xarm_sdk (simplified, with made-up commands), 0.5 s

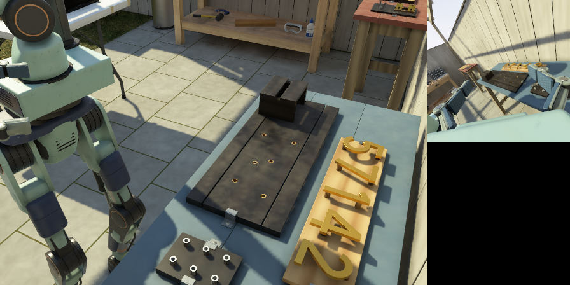R 360 -186 322, 50 86 -11, 84 -51 -16, 138. Base. Camera 940 -419 633, -51 62 -60, 78 63 0
arm.set_servo_cartesian([359.8, -185.8, 321.6, -124.5, -79.0, 3.6])
arm.set_gripper_position(850)
base.move(0.0, 0.0, 0.0)

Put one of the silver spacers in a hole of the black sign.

arm.set_servo_cartesian([391.7, -177.2, 301.3, -132.4, -74.9, 9.0])
base.move(0.1, -0.2, 0.0)
